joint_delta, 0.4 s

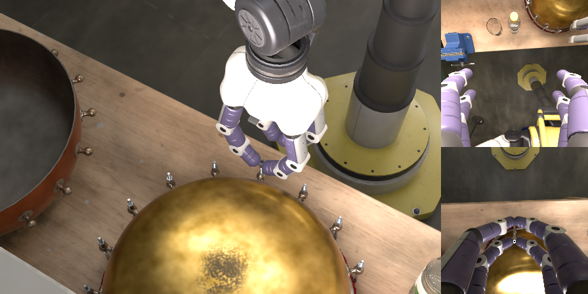R joints 118 11 -105 88 118 -83 -22, 653 22 120, 0 0 -100, -6 100 0, 0, tips 30 -10 234, 29 11 234, -29 15 235, -29 -15 235. L joints 153 47 -114 104 -45 104 -36, 492 353 400, 0 0 -100, 0 -100 0, 202, tips 29 117 235, 29 -117 235, -29 -117 235, -29 117 235. Torso joints 533. Camera 1131 300 1101, -38 -31 -87, -58 81 -3

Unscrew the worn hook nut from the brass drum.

R468521540504463465157500t500499500i500499499m500495498r500506498
